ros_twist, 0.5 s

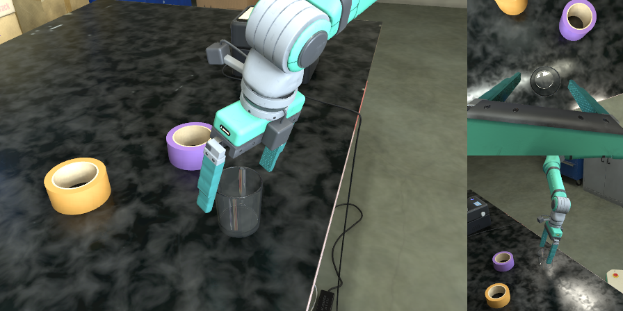R 531 393 94, 29 11 -95, 34 -94 0, 128. Camera 50 608 515, 75 -33 -58, -42 -91 -3

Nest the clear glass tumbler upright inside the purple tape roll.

twist: {linear: {x: 0.012, y: 0.005, z: -0.040}, angular: {x: 0.00, y: 0.00, z: 0.00}}
gripper: {position: 0.128}
